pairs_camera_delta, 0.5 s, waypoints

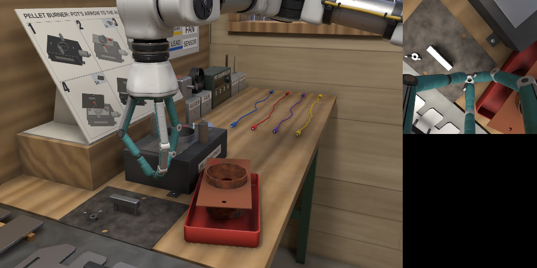R -81 70 658, 0 94 34, 99 4 -12, 9, tips 0 -12 197, 9 6 197, -8 5 197. Base. Camera 1236, 0 -94 -34

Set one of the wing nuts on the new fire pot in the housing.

position x=+30 y=-69 z=+111 rotation rx=-0.2 ry=+0.7 rz=+0.1 grip=-9 thumb thumb_x=+0 thumb_y=+12 thumb_z=-4 index index_x=-18 index_y=-13 index_z=-9 middle middle_x=+16 middle_y=-7 middle_z=-7 | base forward=+0 left=+0 turn_left=+0.0
